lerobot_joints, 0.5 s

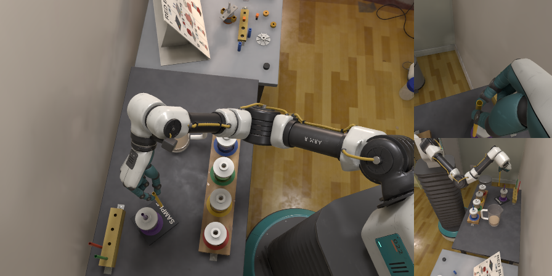R joints 38 41 94 79 -98 4, 508 -312 346, -21 44 -87, 90 43 0, 0, tips 15 37 124, 16 55 125, 6 45 63, -10 43 56, -22 42 51. Torso joints 444. Base. Camera 442 -77 1275, -11 -34 -93, -95 30 0
{"j1.pos": 38.0, "j2.pos": 40.6, "j3.pos": 93.9, "j4.pos": 79.3, "j5.pos": -98.5, "j6.pos": 3.9, "grip.pos": 0, "thumb_x.pos": 14.8, "thumb_y.pos": 36.6, "thumb_z.pos": 124.1, "index_x.pos": 16.2, "index_y.pos": 54.6, "index_z.pos": 125.4, "middle_x.pos": 6.3, "middle_y.pos": 45.2, "middle_z.pos": 63.2, "ring_x.pos": -10.0, "ring_y.pos": 43.1, "ring_z.pos": 55.7, "little_x.pos": -21.9, "little_y.pos": 41.9, "little_z.pos": 50.6, "t1.pos": 444.3, "forward.pos": 0.0, "left.pos": 0.0, "turn_left.pos": 0.0}

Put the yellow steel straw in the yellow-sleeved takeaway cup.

{"j1.pos": 20.8, "j2.pos": 55.6, "j3.pos": 106.9, "j4.pos": 103.1, "j5.pos": -94.2, "j6.pos": -8.7, "grip.pos": 0, "thumb_x.pos": 16.0, "thumb_y.pos": 49.8, "thumb_z.pos": 119.4, "index_x.pos": 18.2, "index_y.pos": 41.6, "index_z.pos": 120.5, "middle_x.pos": 6.3, "middle_y.pos": 45.1, "middle_z.pos": 63.0, "ring_x.pos": -10.1, "ring_y.pos": 43.4, "ring_z.pos": 55.6, "little_x.pos": -21.1, "little_y.pos": 41.1, "little_z.pos": 51.2, "t1.pos": 444.3, "forward.pos": 0.1, "left.pos": 0.1, "turn_left.pos": 0.0}
